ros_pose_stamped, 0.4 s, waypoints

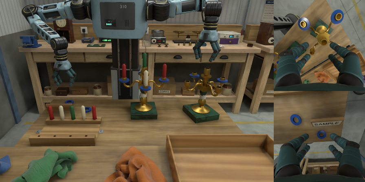R 283 -276 157, 0 0 -100, 10 -99 0, 53, tips 18 -34 131, 19 35 131, -19 34 131, -19 -35 131. L 255 475 331, 0 0 -100, 52 85 0, 52, tips 19 34 131, 19 -34 131, -19 -34 131, -19 34 131. Base. Camera 1239 269 574, -90 -13 -42, -14 99 1
right_pose: {position: {x: 0.2830, y: -0.2764, z: 0.1570}, orientation: {x: -0.999, y: -0.052, z: 0.002, w: 0.000}}
right_gripper: {position: 0.0527}
right_thumb: {thumb_x: 0.0182, thumb_y: -0.0344, thumb_z: 0.1310}
right_index: {index_x: 0.0186, index_y: 0.0345, index_z: 0.1309}
right_middle: {middle_x: -0.0186, middle_y: 0.0345, middle_z: 0.1313}
right_ring: {ring_x: -0.0186, ring_y: -0.0350, ring_z: 0.1311}
left_pose: {position: {x: 0.2549, y: 0.4750, z: 0.3314}, orientation: {x: -0.273, y: -0.962, z: -0.001, w: 0.002}}
left_gripper: {position: 0.0523}
left_thumb: {thumb_x: 0.0188, thumb_y: 0.0340, thumb_z: 0.1307}
left_index: {index_x: 0.0186, index_y: -0.0345, index_z: 0.1307}
left_middle: {middle_x: -0.0186, middle_y: -0.0337, middle_z: 0.1307}
left_ring: {ring_x: -0.0186, ring_y: 0.0340, ring_z: 0.1308}
base: {forward: 0.0000, left: 0.0000, turn_left: 0.000}

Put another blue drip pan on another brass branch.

right_pose: {position: {x: 0.2458, y: -0.2896, z: 0.0552}, orientation: {x: -0.999, y: -0.043, z: -0.001, w: 0.000}}
right_gripper: {position: 0.0530}
right_thumb: {thumb_x: 0.0182, thumb_y: -0.0346, thumb_z: 0.1311}
right_index: {index_x: 0.0186, index_y: 0.0349, index_z: 0.1307}
right_middle: {middle_x: -0.0186, middle_y: 0.0348, middle_z: 0.1313}
right_ring: {ring_x: -0.0186, ring_y: -0.0354, ring_z: 0.1311}
left_pose: {position: {x: 0.2610, y: 0.4703, z: 0.3309}, orientation: {x: -0.300, y: -0.954, z: 0.000, w: 0.001}}
left_gripper: {position: 0.0521}
left_thumb: {thumb_x: 0.0188, thumb_y: 0.0342, thumb_z: 0.1307}
left_index: {index_x: 0.0186, index_y: -0.0341, index_z: 0.1307}
left_middle: {middle_x: -0.0186, middle_y: -0.0342, middle_z: 0.1307}
left_ring: {ring_x: -0.0186, ring_y: 0.0347, ring_z: 0.1308}
base: {forward: -0.0001, left: 0.0000, turn_left: 0.000}
